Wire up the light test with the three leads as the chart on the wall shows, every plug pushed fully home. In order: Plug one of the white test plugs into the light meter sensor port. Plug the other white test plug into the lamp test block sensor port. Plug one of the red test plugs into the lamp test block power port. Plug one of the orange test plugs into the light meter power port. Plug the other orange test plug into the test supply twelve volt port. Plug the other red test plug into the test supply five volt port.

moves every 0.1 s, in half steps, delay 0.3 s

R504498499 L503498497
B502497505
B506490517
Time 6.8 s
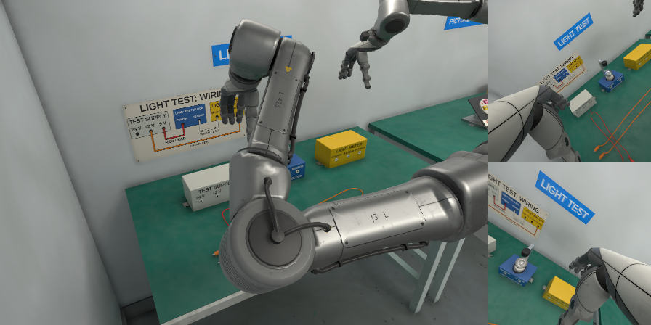C531 R590584519500600500465500594103t509490633i525612635m507613635r489613631e688534492 L498580424500600500535500406104t509510633i525388635m507387635r489387631e505573323

R504498499 B512481534
B518472550
L507496504 B524466562
B527462569
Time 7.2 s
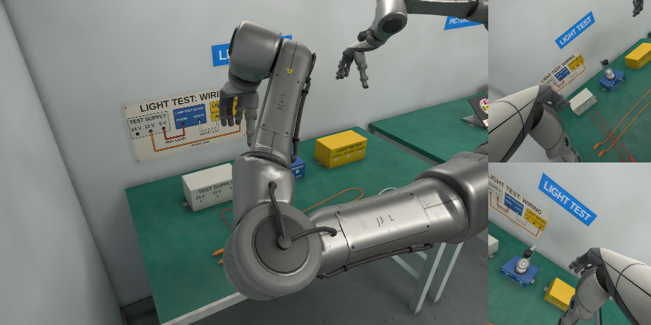C531 R587584519500600500462500592103t509490633i525612635m507613635r489613631e686534494 L498580420500600500538500408104t509510633i525388635m507387635r489387631e507573321

B527461571
B526462568
B523467561
B518473549
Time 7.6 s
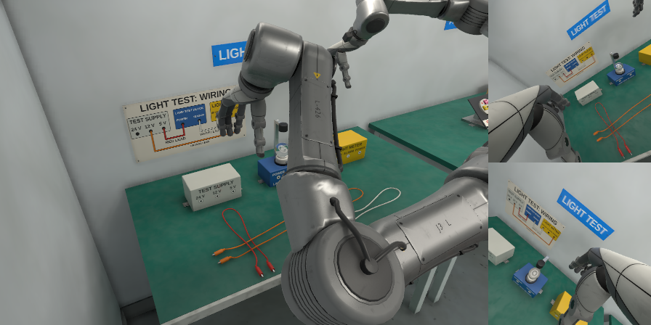C531 R570584519500600500446500584103t509490633i525612635m507613635r489613631e673534511 L500580407500600500554500416104t509510633i525388635m507387635r489387631e525573311

B512481534
B505491516
hold
hold
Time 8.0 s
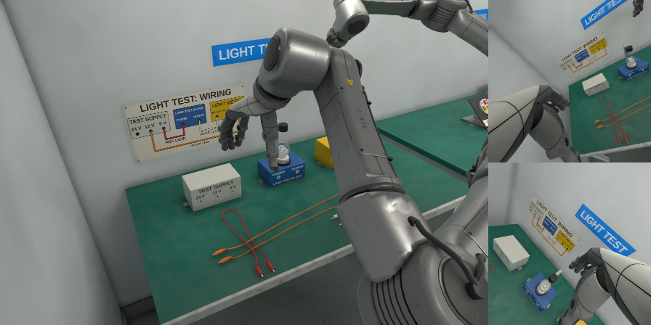C531 R555584516500600500433500574103t509490633i525612635m507613635r489613631e656534525 L504580394500600500567500426104t509510633i525388635m507387635r489387631e545574303

hold
hold
hold
hold
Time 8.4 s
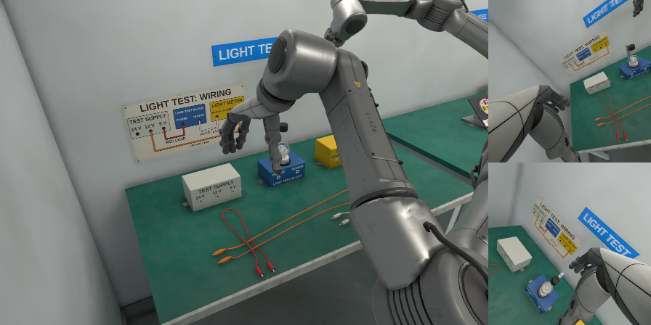C531 R553584515500600500432500573103t509490633i525612635m507613635r489613631e653534527 L504580392500600500568500427104t509510633i525388635m507387635r489387631e549574301

hold
hold
hold
Ri499500500m500495500r500499500
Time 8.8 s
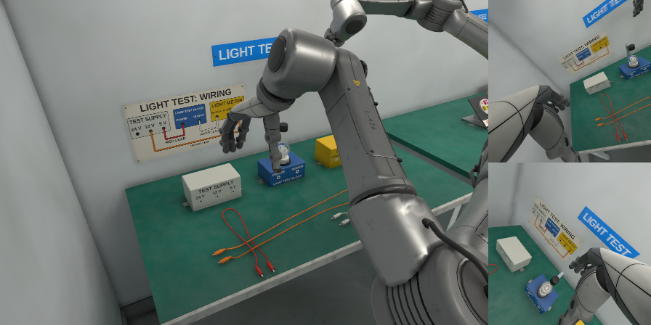C531 R553584516500600500432500573103t509490633i525612635m507613635r489613631e653534527 L504580393500600500568500427104t509510633i525388635m507387635r489387631e549573302

Ri496500500m499469495r499481501
Ri494500500m499443473r499449488
R504498501i493500499m500447455r500435456
Rm500471454r501456447
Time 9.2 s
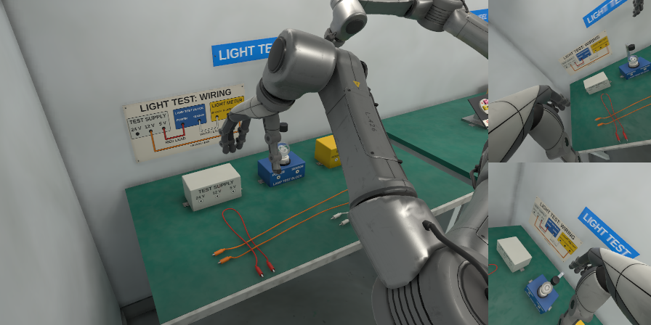C531 R553584515500600500432500573103t509490633i524612635m506608635r489612631e653534527 L504580392500600500568500427104t509510633i525388635m507387635r489387631e549573302

Rm501492478r502485461
Ri499504499
Rm500499496r501499493
R506502499t501503501i500501500r500501495
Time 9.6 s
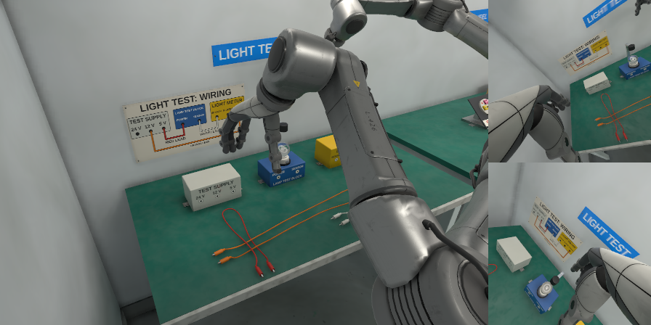C531 R553584515500600500432500573072t509490633i517608636m506548586r488543584e654534527 L504580392500600500568500427104t509510633i525388635m507387635r489387631e549573302

R513526487t501507501i500494501m500500496
R525554474500502502500t502510501i500491501
R532576462499504504500t502510500i500491500
R537588456499506504500t502509499
